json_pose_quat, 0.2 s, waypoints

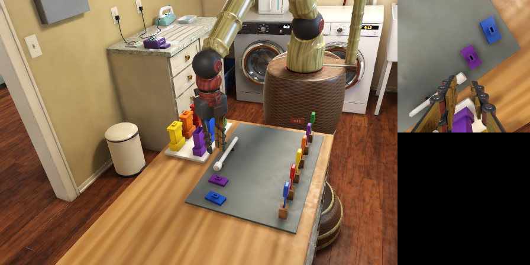R 691 -211 119, -1 0 -100, 77 -64 -1, 26. Base. Camera 1490 108 708, -77 -36 -53, -36 93 -10
{"arm": {"position": [0.691, -0.211, 0.119], "rotation": [0.002, -0.906, -0.423, 0.005], "gripper": 0.026}, "base": [0.000, 0.000, 0.000]}

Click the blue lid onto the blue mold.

{"arm": {"position": [0.752, -0.193, 0.106], "rotation": [0.000, -0.855, -0.519, -0.002]}}
